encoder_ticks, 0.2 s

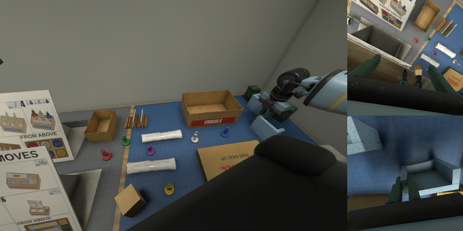R joints 125 99 -105 100 -93 85 -81, 346 -612 79, 0 -1 -100, -99 14 0, 13. L joints 149 32 -89 73 -67 115 -133, 518 223 426, 0 0 -100, 0 -100 0, 110. Torso joints 416. Base. Head -26 46. Camera 181 -35 503, 63 -30 -72, -44 -90 0
3470,3172,858,3181,991,3016,1129,13,3743,2409,1038,2876,1287,3362,530,110,416,0,0,2048,1754,2569

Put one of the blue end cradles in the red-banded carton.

3484,3175,912,3186,1000,3083,1129,9,3743,2410,1038,2876,1287,3362,530,110,416,0,0,2048,1754,2569
